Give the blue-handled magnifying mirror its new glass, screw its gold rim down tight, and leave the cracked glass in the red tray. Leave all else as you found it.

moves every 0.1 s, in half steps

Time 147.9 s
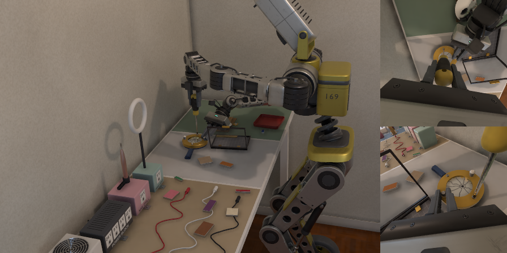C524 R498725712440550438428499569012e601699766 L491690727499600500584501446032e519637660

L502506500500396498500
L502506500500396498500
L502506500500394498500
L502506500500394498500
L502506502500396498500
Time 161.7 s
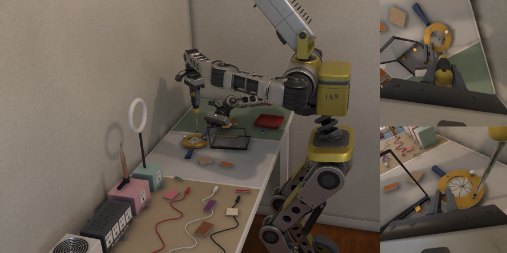C524 R498725712440550438428499569012e601699766 L492688728500600500462500593032e520635662

L500502498500612500500
L500502498500612500500
L499500496500610502500
L497500497500610502500
L498500498500610500500
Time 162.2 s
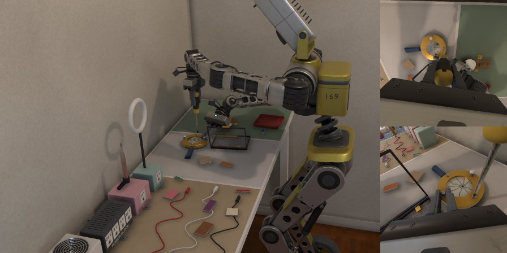C524 R498725712440550438428499569012e601699766 L492688727500600500561500579032e519635660

L498500500498612500500
L498500500500612500500
L498500498500610500500
L496502499500610500500
L496502499500612500500
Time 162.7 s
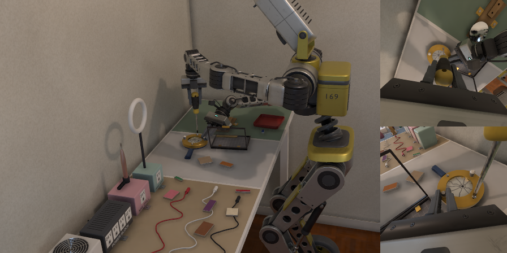C524 R498725712440550438428499569012e601699766 L491688727500600501599500487032e519636660

L496502501498612500500
L496500501498610500500
L498500502500610500500
L496500501500612500500
L496502501500612500500
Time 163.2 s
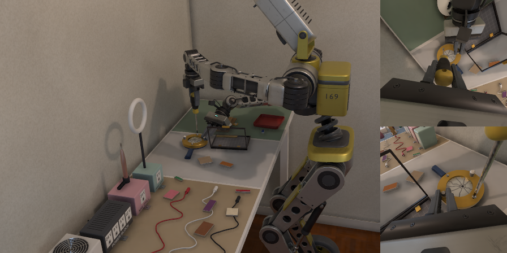C524 R498725712440550438428499569012e601699766 L490688727500600500538501408032e519636661

L498502502500606500500
L498510502500578500500
L498516502498538500500
L500512500498478500500
L500506498500424500500
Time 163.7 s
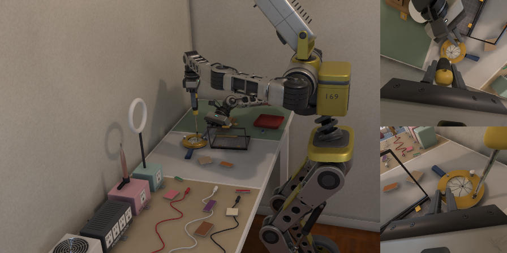C524 R498725712440550438428499569012e601699766 L490690727499600500491500400032e520637661

L500506498500400498500
L500506498500394498500
L502506498500392500500
L502506498500392500500
L502506498500394498500
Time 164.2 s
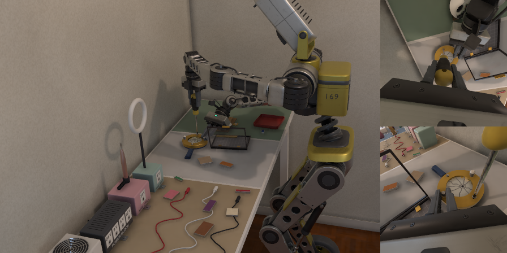C524 R498725712440550438428499569012e601699766 L491690727499600501576501436032e519637660

L502506500500394498500
L502506500500394498500
L504506499500394498500
L504506501500392498500
L502506502500392498500
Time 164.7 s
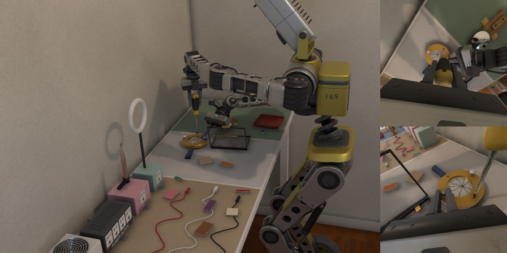C524 R498725712440550438428499569012e601699766 L491690727499600501596501528032e518636660

L502506502500394498500
L502506502500394498500
L502506502500394498500
L501506504500394498500
L501506504499394496500
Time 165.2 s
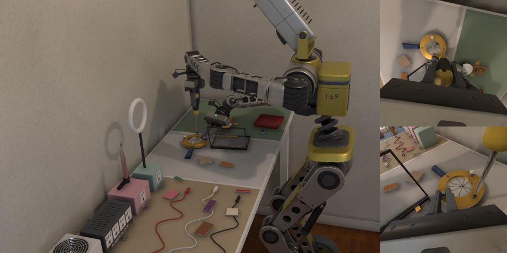C524 R498725712440550438428499569012e601699766 L491690727499600500531500595032e519636661

L500506502500392498500
L500506502502392498500
L500506502502394498500
L498506502502394498500
L498506502500394498500
